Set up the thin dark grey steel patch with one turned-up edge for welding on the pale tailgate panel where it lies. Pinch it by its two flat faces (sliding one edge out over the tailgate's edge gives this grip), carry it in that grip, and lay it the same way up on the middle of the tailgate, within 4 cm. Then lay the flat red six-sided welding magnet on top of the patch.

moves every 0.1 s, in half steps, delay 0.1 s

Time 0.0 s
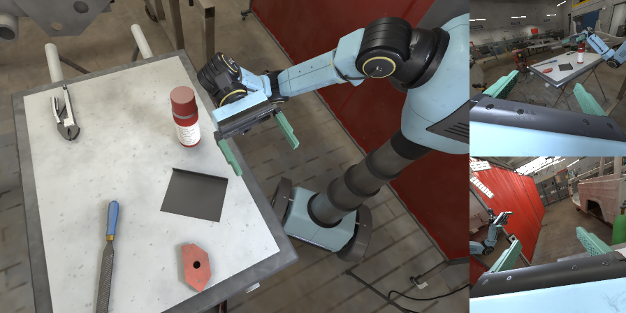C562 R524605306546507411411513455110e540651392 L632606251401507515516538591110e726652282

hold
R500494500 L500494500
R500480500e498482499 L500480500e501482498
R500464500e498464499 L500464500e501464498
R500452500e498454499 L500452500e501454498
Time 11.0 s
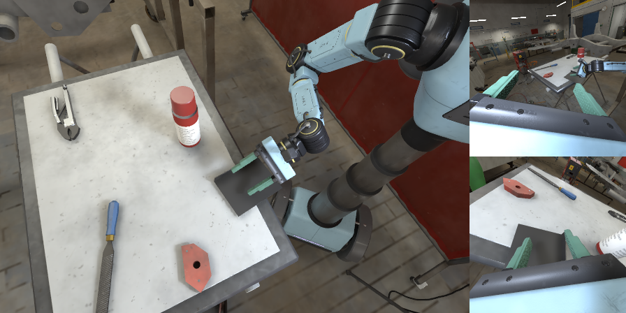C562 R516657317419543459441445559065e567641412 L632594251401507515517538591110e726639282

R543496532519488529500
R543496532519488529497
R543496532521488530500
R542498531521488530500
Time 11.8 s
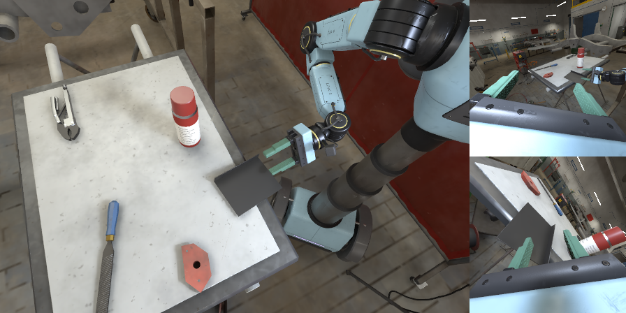C562 R535656330413518454466410528058e576630427 L632594251401507515517538591110e726639282

R533516521521488530500
R524530516521488530500
R517542511519488529500
R510550506519490529500
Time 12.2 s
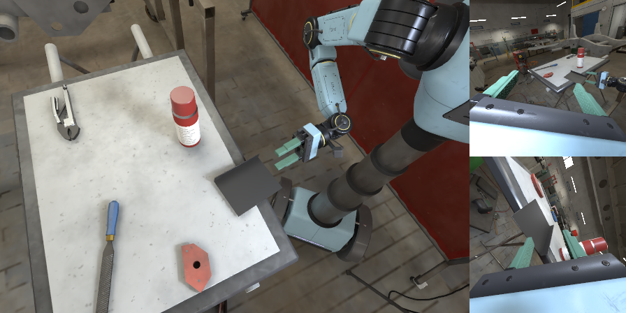C562 R541660334415507448485402511058e577627430 L632594251401507515517538591110e726639282

R507550503520490527500
R504532500512492518500
hold
hold
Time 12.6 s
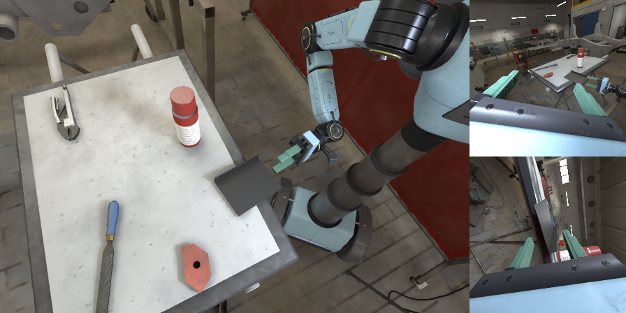C562 R543669334418500443501400500058e576629428 L632594251401507515517538591110e726639282

hold
R485500490
R467500479
R461502474
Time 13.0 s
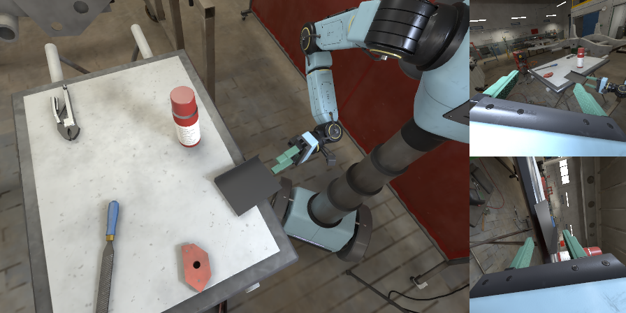C562 R540669333418500443500400500058e576630428 L632594251401507515516538591110e726639282

R461502474
R463500475
R466500478
R478500485
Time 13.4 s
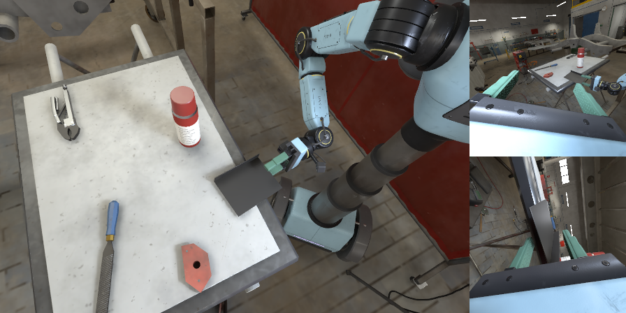C562 R532669327418500443500400500058e572632424 L632594251401507515517538591110e726639282

hold
hold
R502500501501500498460
R502500501501500498460
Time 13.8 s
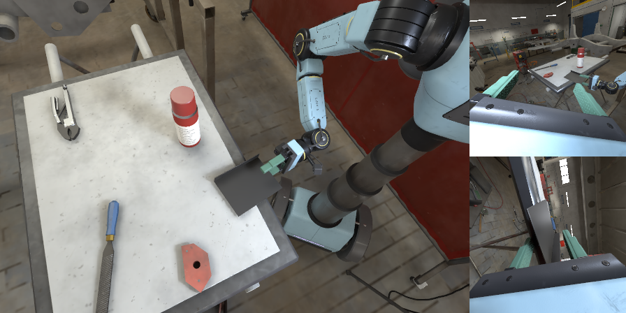C562 R530669326418500443500400500058e570633423 L632594251401507515517538591110e726639282

R500500500500500500460
R500500500500500500462
hold
R500500500
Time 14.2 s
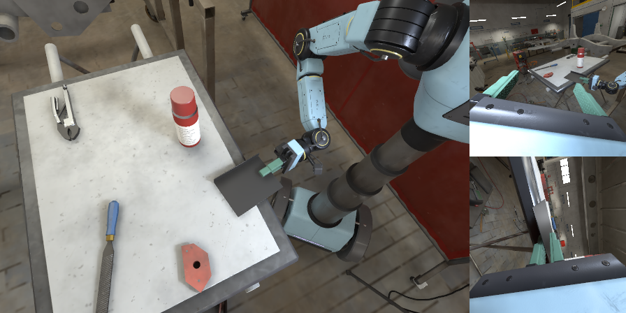C562 R530669326418501443499400500003e570633423 L632594251401507515517538591110e726639282

R500502500500500500500
hold
hold
R500478500505500493500e491486512
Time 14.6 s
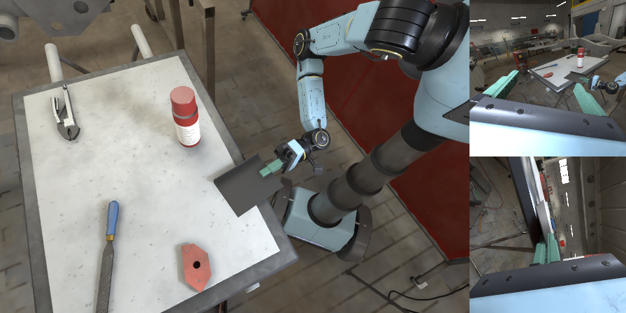C562 R530668326418500443500400501002e570633423 L632594251401507515517538591110e726639282

R500456500510500487500
R500440500510500485500
R500442500509500488500
R500462500
